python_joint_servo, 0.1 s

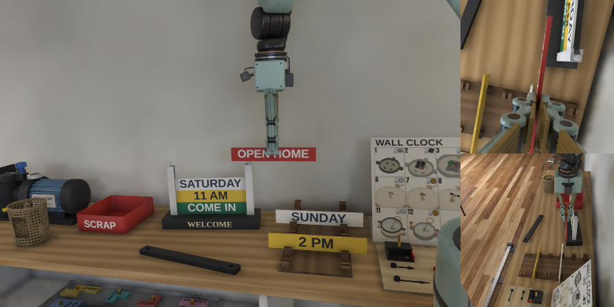R joints 53 33 111 1 36 121, 457 -568 261, 1 -1 -100, 9 -100 1, 4. Torso joints 219. Camera 258 482 463, 29 -94 -20, -96 -29 -5
arm.servo_j([0.930, 0.571, 1.931, 0.013, 0.627, 2.106])
arm.gripper.move(0.004)
torso.move(0.219)

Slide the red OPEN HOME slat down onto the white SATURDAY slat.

arm.servo_j([0.871, 0.576, 1.860, 0.050, 0.689, 2.120])
arm.gripper.move(0.000)
